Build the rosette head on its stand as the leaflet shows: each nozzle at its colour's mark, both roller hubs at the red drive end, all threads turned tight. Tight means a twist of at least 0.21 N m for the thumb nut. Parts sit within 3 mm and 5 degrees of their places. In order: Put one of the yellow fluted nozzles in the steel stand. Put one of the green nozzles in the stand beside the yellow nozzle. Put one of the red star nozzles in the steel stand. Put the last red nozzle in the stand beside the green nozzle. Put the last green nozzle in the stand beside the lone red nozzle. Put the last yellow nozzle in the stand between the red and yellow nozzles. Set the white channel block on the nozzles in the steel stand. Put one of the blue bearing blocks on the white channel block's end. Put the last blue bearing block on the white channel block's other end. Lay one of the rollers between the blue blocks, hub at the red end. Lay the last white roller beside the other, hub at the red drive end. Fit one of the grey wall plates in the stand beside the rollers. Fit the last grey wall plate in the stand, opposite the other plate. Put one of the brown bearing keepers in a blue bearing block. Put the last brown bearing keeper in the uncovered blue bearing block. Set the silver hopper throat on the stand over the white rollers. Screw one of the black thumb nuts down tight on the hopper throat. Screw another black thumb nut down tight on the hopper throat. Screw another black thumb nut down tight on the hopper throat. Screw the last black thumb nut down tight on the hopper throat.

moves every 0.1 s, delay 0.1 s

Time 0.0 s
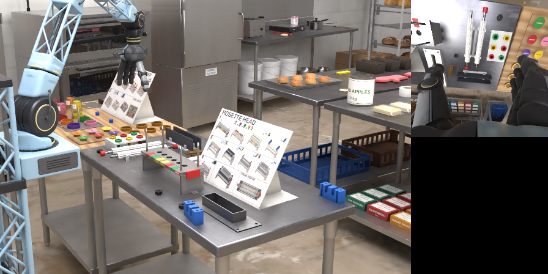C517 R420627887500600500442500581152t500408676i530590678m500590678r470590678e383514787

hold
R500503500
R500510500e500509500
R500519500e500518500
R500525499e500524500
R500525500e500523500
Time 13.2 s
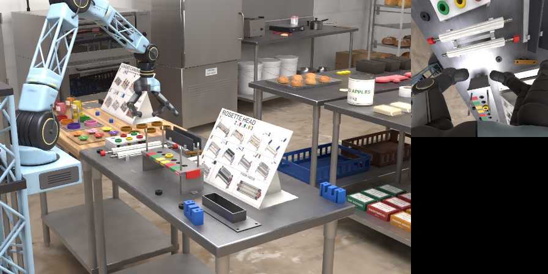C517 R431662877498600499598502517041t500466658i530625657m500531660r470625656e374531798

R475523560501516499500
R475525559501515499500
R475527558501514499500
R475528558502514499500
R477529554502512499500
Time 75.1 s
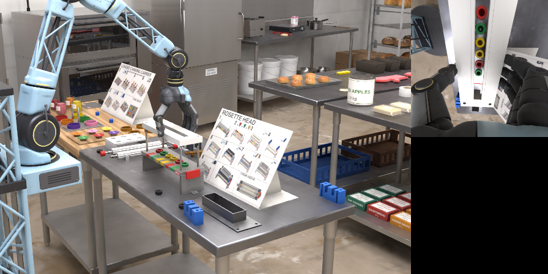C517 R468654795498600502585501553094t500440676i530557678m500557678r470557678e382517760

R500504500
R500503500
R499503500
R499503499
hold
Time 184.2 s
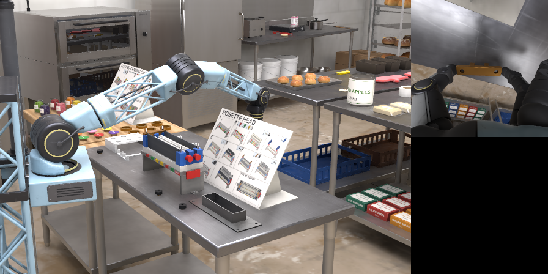C517 R550700845498600502425498566098t500437676i530624657m500559678r470624657e478593763

Rt500527499i500493506m500456492r500493506
R501499500t500528498i500492506m500460492r500492506
R500495500t500532497i500492506m500458491r500492506
R500488500t500529498i500492506m500460492r500492506
R499475499500502500500t500526498i500492505m500463493r500492505
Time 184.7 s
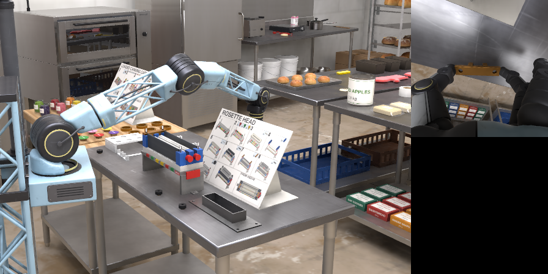C517 R550700845498600501425498566093t500437676i530614665m500554678r470614665e478592763

R499463499500506500500t500525499i500492505m500465494r500492505
R498449497500510500500t500523498i500492505m500467494r500492505
R496438495500513500500t500523499i500492505m500468495r500492505
R493432492500515500500t500522499i500492505r500492505
R490431489500517500500i500494503m500469495r500495503
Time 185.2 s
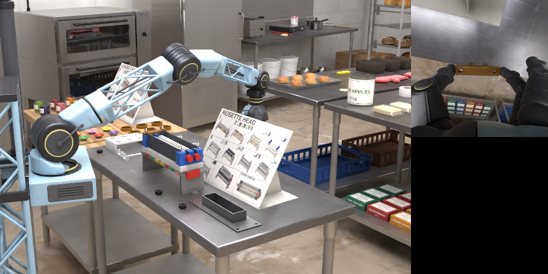C517 R549677844499600502436498576093t500437676i530602673m500554678r470602673e472577759

R487432485500518501500r500497501
R484433481500519501500
R480436477499520501500t500521499i500498501
R477438475499521501500i500497501r500497501
R473442471499522501500t500528498m500459492
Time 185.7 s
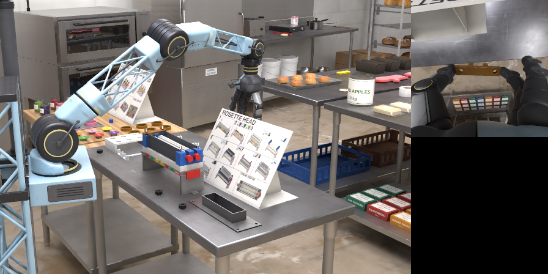C517 R541644835500600503464497593093t500438676i530597676m500554678r470598675e460554750

R471445467500522501500t500531497m500455490
R468449463500522501500t500532497
R466453461499522501500
R464459459499523501500m500454490
R462464458499523501500
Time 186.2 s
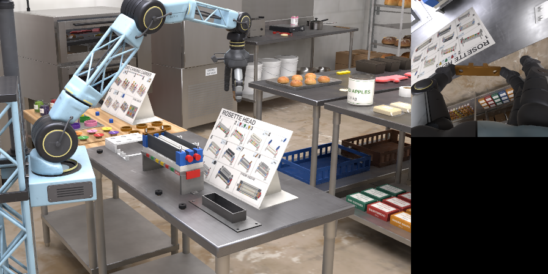C517 R525619818500600503502497600093t500438676i530595676m500554678r470595676e439531736

R460471455499522501500
R459477453499521501500
R457486451500521501500
R455495450500522501500
R455509449499522501500
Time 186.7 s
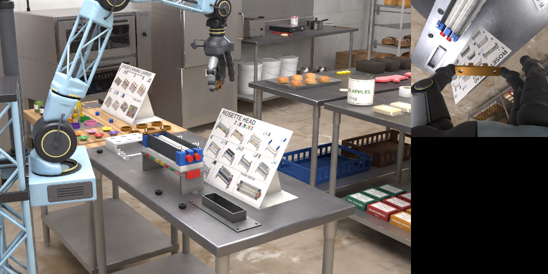C517 R505607796502600503539496592093t500438676i530595676m500554678r470595676e411516722

R458523453499521501500
R465540460499520501500
R471551467499519501500
R479560476499518501500
R485564483500517501500
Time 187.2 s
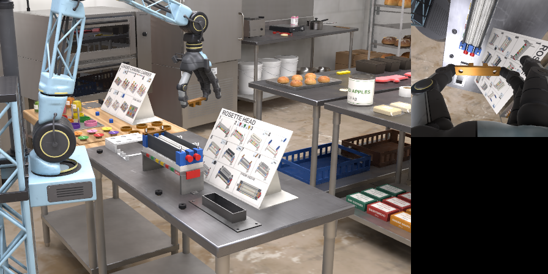C517 R486624776502600502569497572093t500438676i530595676m500554678r470595676e395511715

R491562490500515501500
R494557494500513500500
R497544497500509500500
R498531498500506500500
R500515499
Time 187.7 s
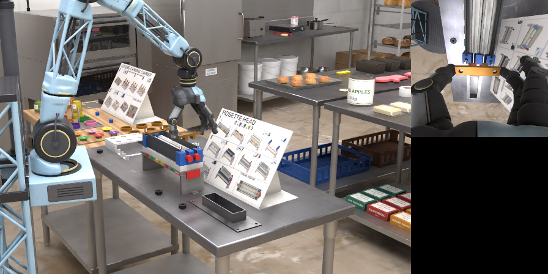C517 R482652772501600502584498555093t500438676i530595676m500554678r470595676e405514719

R500506500
hold
hold
hold
R501500501500500499500
R502502501
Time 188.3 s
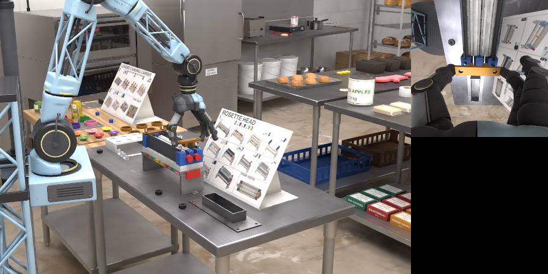C517 R482655772502600502584498554093t500438676i530595676m500554678r470595676e406514719

R502504501
R501506501
R500506500
R499506500
R500505500
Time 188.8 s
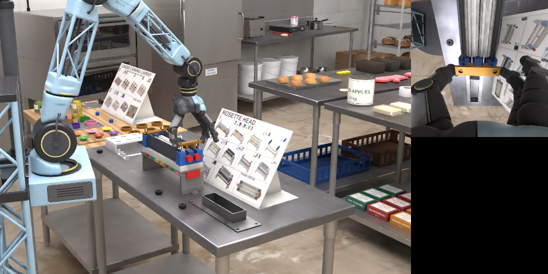C517 R483658772502600501584497553093t500438676i530595676m500554678r470595676e408515720

R500505500
R500505500
R500505500
R500505500
R500505500
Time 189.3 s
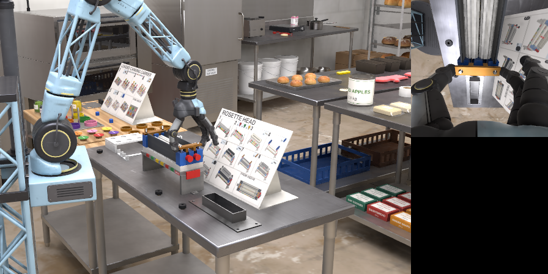C517 R483661772502600501584497553093t500438676i530595676m500554678r470595676e410515721

R500506500
R500506500
R500505500
hold
hold
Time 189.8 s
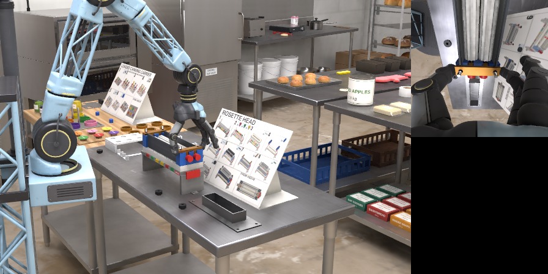C517 R483664772502600501584497553093t500437676i530595676m500554678r470595676e412516722

Rt500525498m500463493
R500502500t500510500m500486499
R500501500t500499500m500500501
R500499500m500501500
R500491500t500499500
R500483499m500500499
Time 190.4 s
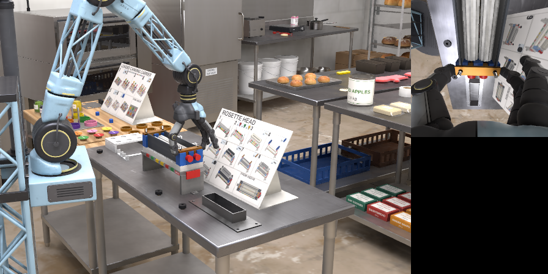C517 R483663772502600502584497553097t500435676i530595676m500556678r470595676e411516721

R502479495t500498501m500502500
R506483488500500499500t500497500i500506497m500503500r500505497
R514494476t500495500i500516491m500507500r500516491
R521506464501500498500t500495500i500520488m500508500r500520488
R527518453502501497500i500520488m500507500r500519488
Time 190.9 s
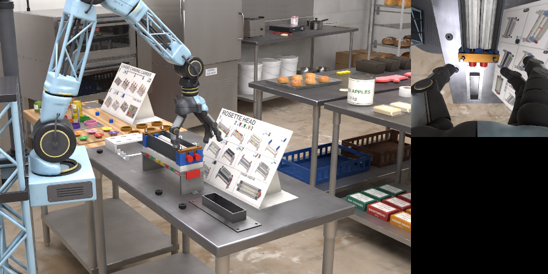C517 R488657763504600502584495554106t500431676i530607670m500561678r470608669e408514718

R529525448503500497500i500516489r500515489
R529530446503500496500t500500499i500510492e525507484
R531532446502500496500i500505495r500507495e529509482
R530533447502500496500t500503500i500502498
R528533449502500496500t500503500i500505496
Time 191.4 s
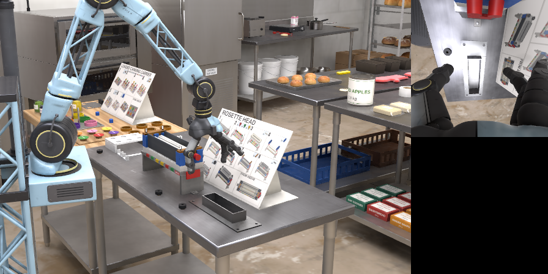C517 R502672737510599507584488553112t500430676i530620661m500565678r470624657e421518709

R526533454502500496500i500505496
R522530459501501496500i500504496
R516524471501500497500i500501499
R510516483i500501499
R505509492i500503497
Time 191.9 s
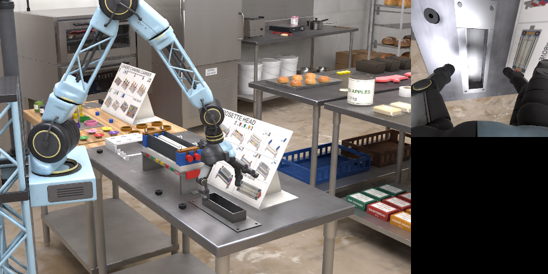C517 R512686719514599510583483553110t500432676i530622659m500565678r470624657e434525700

hold
hold
hold
R499507501t500504500i500502498m500497500
R499516501t500507500m500494500
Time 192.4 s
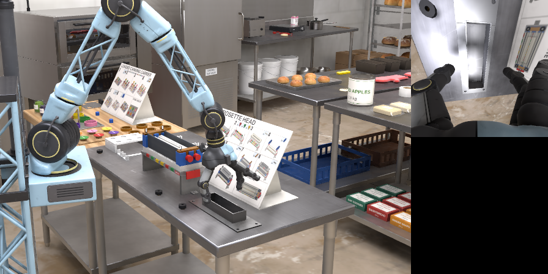C517 R512686719514599509583483553110t500432676i530622659m500565678r470624657e435525700

R499525500t500510500m500490500
R500527500t500510500i500503497m500489500
R499522500t500508500m500488500
R500515500t500506500m500495500
Rt500505500m500495500
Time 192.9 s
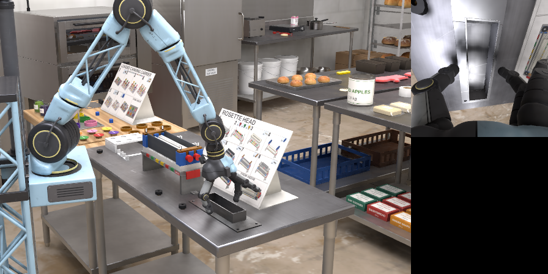C517 R512698719514599509583483553084t500443676i530621661m500551678r470624657e444531700

R500502500t500506500m500497500
Rt500499500m500493499
Rt500509499i500501499m500479497r500497502
Rt500502500i500504496m500499500r500500499
Rt500506500m500501501r500501499
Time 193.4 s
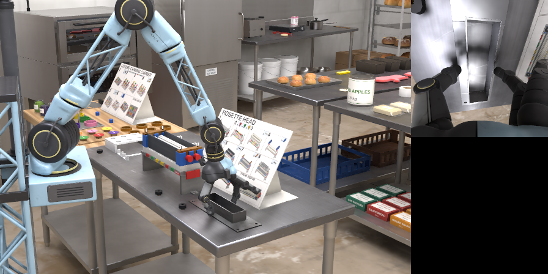C517 R512699719514599509583483553064t500450676i530620662m500538677r470622659e444531700

Rt500506500m500505501
Rt500509500
Rt500511500
Rt500503500m500495500r500499501
Rt500511498i500502498m500482497r500495505
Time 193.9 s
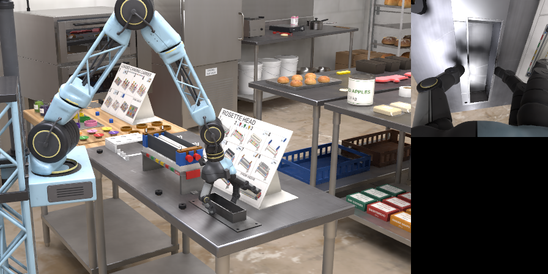C517 R512699719514599509583483553063t500456676i530620661m500542678r470625657e444531700

Rt500519495i500498501m500468491r500493506
Rt500527493i500495504m500460486r500493506
R500496500i500494504r500492506
R500490500t500530492i500496503m500459486r500492506
R500479500t500529492i500497502m500459485r500492506
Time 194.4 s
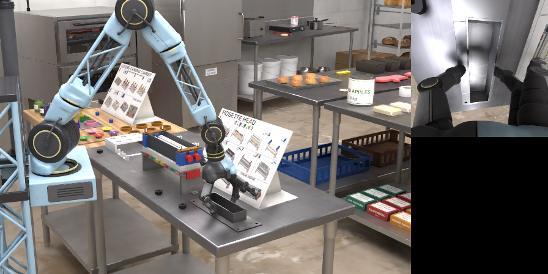C517 R512698719514599509583484553050t500460675i530609670m500533677r470614665e444530700

R500467500t500528492m500464486r500492505
R498453502r500492505
R496439504i500501499
R494431508r500493504
R491427513
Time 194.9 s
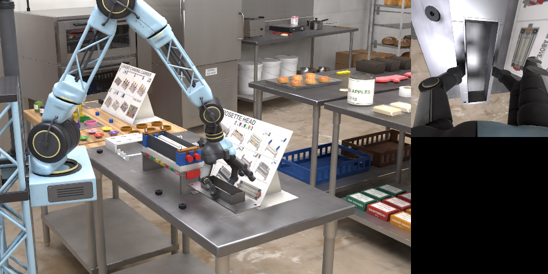C517 R511675720515598509583483553049t500460675i530604673m500533677r470604672e425520701

R487429520
R482432528r500496502
R476440538
R471450547
R467462554
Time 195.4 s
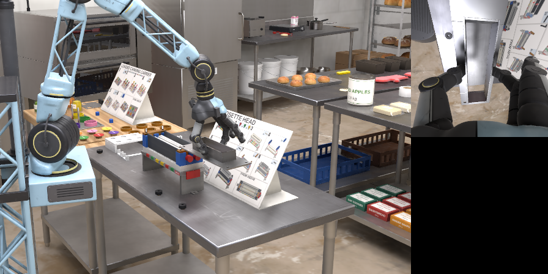C517 R501645736515598509583482553049t500460675i530603674m500533677r470598675e398511708

R464473559
R462483561r500498500
R462492562
R462500562
R462504563r500498501
